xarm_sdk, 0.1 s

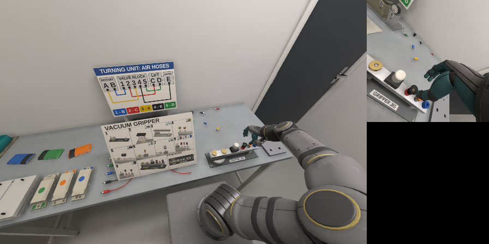R 311 -261 1006, 3 -1 -100, 100 -6 3, 36, tips 13 15 105, 18 63 106, 4 64 106. Base. Camera 17 141 1518, 68 -15 -72, -21 -98 0
arm.set_servo_cartesian([311.2, -261.2, 1005.6, 178.2, 0.6, 86.5])
arm.set_gripper_position(379)
arm.move_thumb(12.8, 14.8, 104.6)
arm.move_index(17.6, 63.1, 105.7)
arm.move_middle(3.6, 63.6, 105.6)
base.move(0.0, 0.0, 0.0)

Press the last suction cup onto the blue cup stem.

arm.set_servo_cartesian([311.2, -259.1, 1006.2, 178.2, 0.6, 86.5])
arm.set_gripper_position(382)
arm.move_thumb(12.8, 14.4, 104.6)
arm.move_index(17.6, 63.0, 105.8)
arm.move_middle(3.6, 63.7, 105.5)
base.move(0.0, -14.0, 0.0)
